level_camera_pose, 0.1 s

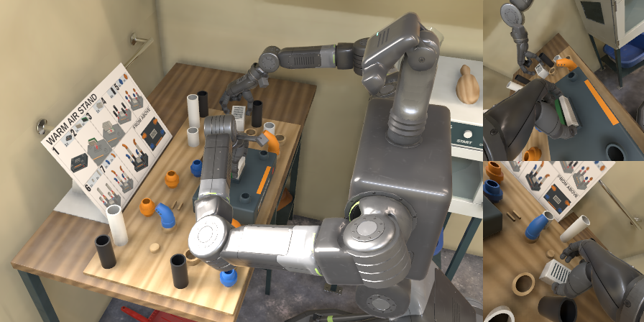R -9 930 1333, 0 100 -1, -100 0 7, 53, tips 15 13 124, 23 81 125, 6 81 125, -10 40 66, -21 39 60. L -1 890 1016, 1 100 -1, -29 -1 -96, 48, tips 15 -4 124, 15 -88 126, 6 -45 63, -10 -42 56, -22 -42 51. Base. Camera 1009, 0 65 76, 100 0 0
R498732583500600499400500507053t500500500i500500500m500500500r500500500l500500500 L500723504501600499471499404048t500500500i500500500m500500500r500500500l500500500 B500500500

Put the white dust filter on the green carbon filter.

R498738583500600499400500507040t500509500i500492500m500492500 L499719503501600499472499404053t500505500i500495500m500501502r500500501l501500500
